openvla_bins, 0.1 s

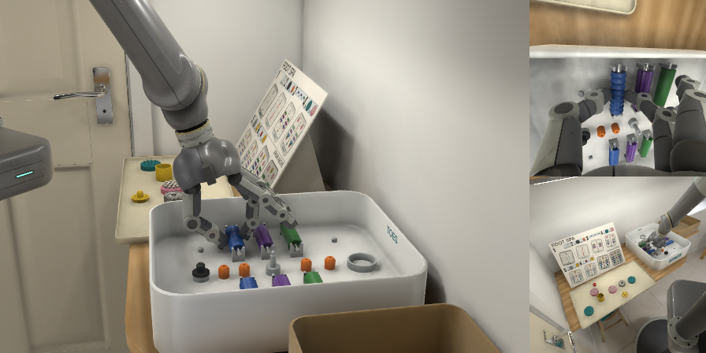R -57 96 1126, 30 88 37, 94 -34 5, 19, tips 0 -22 176, 30 99 175, 0 20 178, -30 99 175. Base. Camera 539, 0 -94 -34

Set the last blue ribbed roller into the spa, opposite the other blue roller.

128 128 128 128 128 128 7 128 127 129 128 128 127 128 130 129 128 128 128 128 128 128
